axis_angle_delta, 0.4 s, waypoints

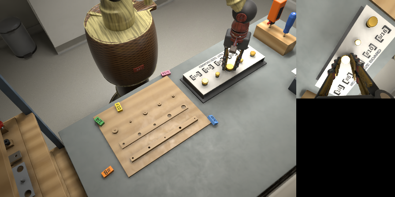R 494 337 72, 0 0 -100, -75 -67 0, 32. Base. Camera 1026 -256 891, -55 19 -81, 45 89 -9

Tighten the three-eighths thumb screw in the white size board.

position: 0.0 0.0 -0.1; rotation: 0.00 0.00 -1.00 54.0; gripper: 0.0
base: 0.0 0.0 0.0
